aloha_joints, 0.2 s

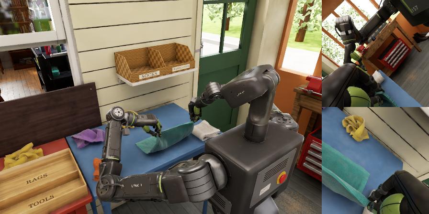R joints 89 41 -69 125 64 -102 77, 434 -125 942, -2 -1 -100, 100 -2 -2, 0, tips 18 45 124, 21 58 128, 5 42 121, -12 47 122, -28 49 109. L joints 57 37 -32 94 117 -91 -58, 431 109 946, -2 -43 -90, 32 85 -42, 0, tips 17 -43 124, 25 -56 127, 5 -51 127, -12 -50 120, -28 -49 110. Torso joints 292. Base. Camera -296 553 1536, 74 -48 -46, -55 -83 -2
[0.998, 0.640, -0.555, 1.633, 2.041, -1.590, -1.021, 0.00, 0.017, -0.043, 0.124, 0.025, -0.056, 0.127, 0.005, -0.051, 0.127, -0.012, -0.050, 0.120, -0.028, -0.049, 0.110, 1.552, 0.719, -1.208, 2.188, 1.124, -1.780, 1.342, 0.00, 0.018, 0.045, 0.124, 0.021, 0.058, 0.128, 0.005, 0.042, 0.121, -0.012, 0.047, 0.122, -0.028, 0.049, 0.109, 0.292, 0.000, 0.000, 0.000]

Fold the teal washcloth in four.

[0.968, 0.654, -0.552, 1.665, 2.049, -1.585, -1.016, 0.00, 0.019, -0.073, 0.109, 0.019, -0.035, 0.117, 0.005, -0.038, 0.120, -0.012, -0.049, 0.119, -0.028, -0.049, 0.110, 1.548, 0.725, -1.219, 2.214, 1.139, -1.782, 1.369, 0.00, 0.019, 0.074, 0.108, 0.019, 0.032, 0.117, 0.005, 0.041, 0.120, -0.012, 0.048, 0.122, -0.028, 0.050, 0.109, 0.292, 0.000, 0.000, 0.000]
